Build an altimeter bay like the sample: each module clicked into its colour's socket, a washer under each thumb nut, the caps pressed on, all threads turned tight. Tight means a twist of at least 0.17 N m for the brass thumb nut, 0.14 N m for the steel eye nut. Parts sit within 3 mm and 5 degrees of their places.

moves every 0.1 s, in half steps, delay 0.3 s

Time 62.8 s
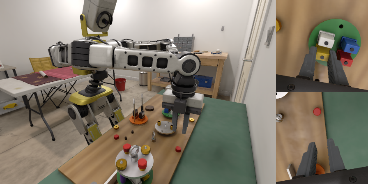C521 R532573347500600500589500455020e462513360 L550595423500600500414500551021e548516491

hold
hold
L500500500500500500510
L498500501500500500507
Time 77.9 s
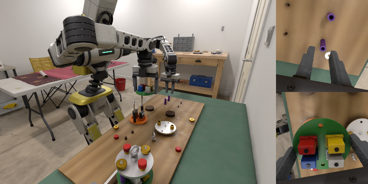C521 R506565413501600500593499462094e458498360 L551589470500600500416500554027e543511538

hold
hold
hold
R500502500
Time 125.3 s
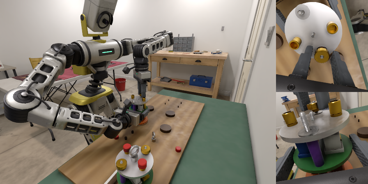C521 R500585412546509588588500453094e413546346 L504571418500600500454500589034e542505478

L500500500500388500500
L500500500500388500500
L500500500500386500500
L500500500500386500500
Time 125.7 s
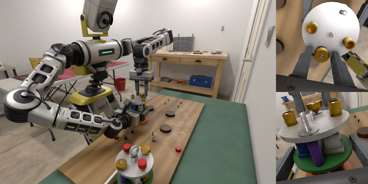C521 R500585412546509588588500453094e413546346 L504571418500600500404500526034e541502478

L500500500500388500500e493478499
L500500500500388500500
L500500500500386500500
L500500500500386500500
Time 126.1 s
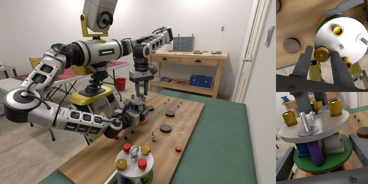C521 R500585412546509588588500453094e413546346 L504571418500600500415500447034e541500478

L500500500500388500500
L500500500500388500500
L500500500500386500500
L500500500500394500500
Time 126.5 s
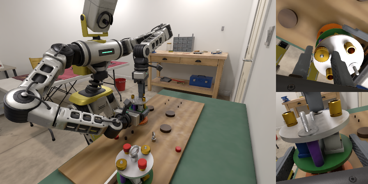C521 R500585412546509588588500453094e413546346 L504571418500600500492500400034e539494477

L500500500500434500500
L500500500500474500500
hold
hold
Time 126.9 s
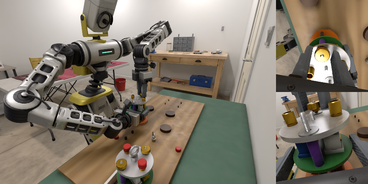C521 R500585412546509588588500453094e413546346 L504571418500600500559500419034e537491477

L500500500500548500466
L500500500500594500500
L500500500500614500500e507516501
L500500500500614500500
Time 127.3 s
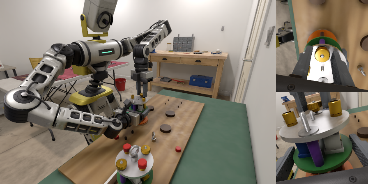C521 R500585412546509588588500453094e413546346 L504571418500600500568500427034e537491477

L500500500500614500500
L500500500500614500500
L500500500500614500500
L499500498500614500500
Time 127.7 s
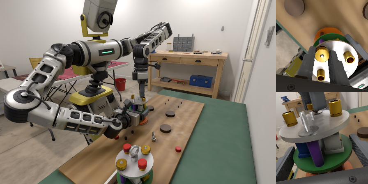C521 R500585412547508588588500453094e413546346 L504571418500600500489500401024e539495478

L499500498500614500500
L499500498500614500500
L499502498500616500500e504512500
L499502498500616500500
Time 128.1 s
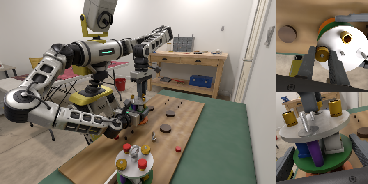C521 R500585412547508588588500453094e413546346 L504571418500600500426500433024e541499478

L499502498500614500500
L497502499500614500500
L497502499500614500500
L497502499500614500500
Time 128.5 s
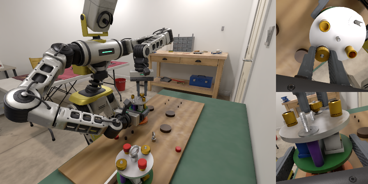C521 R500585412547508588588500453094e413546346 L504571418500600500401500511024e542502478

L497502499500614500500e503510501
L497502499501616502500
L497502499501616502500
L497502499500614500500
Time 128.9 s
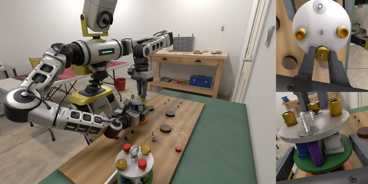C521 R500585412546508588588500453094e413546346 L504571418501600500441500581024e542505478

L497500499500614500500e499502498
L497500499501614502500
L497500499501614502500
L498502501500616500500
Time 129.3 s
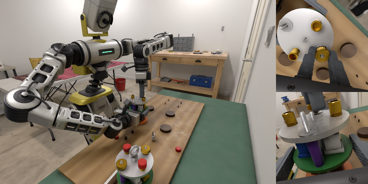C521 R500585412546508588588500453094e413546346 L504571418500600500521500598024e543508478

L498500501500616500500
L498500501500614500500
L500500500500614500500
L500500500500606500500
